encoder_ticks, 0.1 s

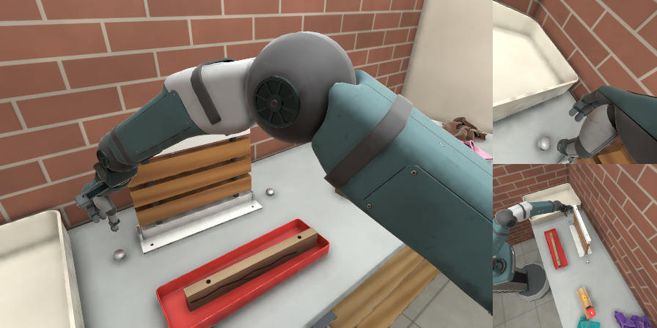R joints -30 50 69 22 2, 688 378 122, 2 3 -100, 88 48 3, 44, tips 15 17 124, 24 76 125, 6 76 125. Torso joints 616. Base. Camera 105 299 527, 79 -39 -48, -46 -89 -3
1709,2622,2831,2299,2068,44,15,17,124,24,76,125,6,76,125,616,0,0,2048

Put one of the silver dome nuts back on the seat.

1708,2671,2849,2224,2055,44,15,17,124,24,77,125,6,77,125,616,0,0,2048
